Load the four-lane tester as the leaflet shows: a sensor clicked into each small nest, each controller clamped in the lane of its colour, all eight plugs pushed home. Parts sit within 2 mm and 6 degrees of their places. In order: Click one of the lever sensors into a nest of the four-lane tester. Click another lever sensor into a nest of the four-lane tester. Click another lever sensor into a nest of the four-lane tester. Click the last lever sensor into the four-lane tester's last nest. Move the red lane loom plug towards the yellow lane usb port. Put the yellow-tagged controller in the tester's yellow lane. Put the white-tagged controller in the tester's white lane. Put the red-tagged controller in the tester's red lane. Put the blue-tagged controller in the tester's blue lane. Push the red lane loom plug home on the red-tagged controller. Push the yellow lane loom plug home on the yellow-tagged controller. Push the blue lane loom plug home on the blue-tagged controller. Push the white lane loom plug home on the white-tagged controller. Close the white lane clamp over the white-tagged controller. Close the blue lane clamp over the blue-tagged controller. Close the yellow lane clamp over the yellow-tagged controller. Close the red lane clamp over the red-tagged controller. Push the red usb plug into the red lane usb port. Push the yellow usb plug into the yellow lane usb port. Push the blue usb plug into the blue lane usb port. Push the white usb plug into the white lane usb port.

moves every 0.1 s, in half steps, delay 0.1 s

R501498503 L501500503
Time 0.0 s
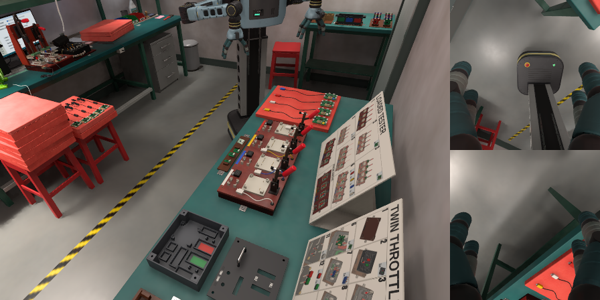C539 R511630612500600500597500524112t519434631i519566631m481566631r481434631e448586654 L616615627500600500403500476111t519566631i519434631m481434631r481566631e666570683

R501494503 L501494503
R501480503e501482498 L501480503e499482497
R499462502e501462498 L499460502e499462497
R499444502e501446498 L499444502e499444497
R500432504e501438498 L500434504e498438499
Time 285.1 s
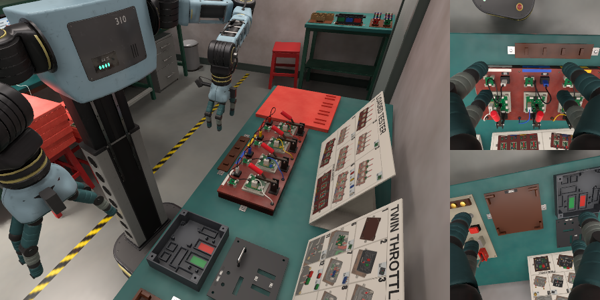C539 R433593312500600500559500580112t519434631i519566631m481566631r481434631e357548324 L493622438493600504545500589079t518548631i519452631m481452631r481548631e514556510

hold
hold
hold
L498500504
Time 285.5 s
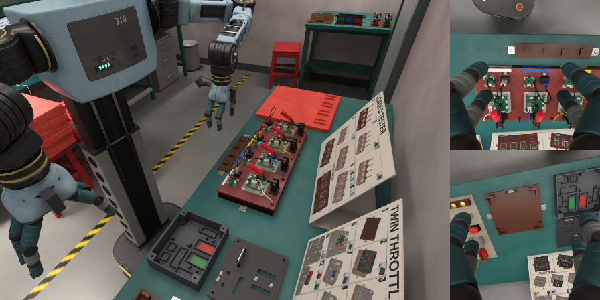C539 R433593312500600500559500580112t519434631i519566631m481566631r481434631e357548324 L493622438493600504545500589079t518548631i519452631m481452631r481548631e514556510

done
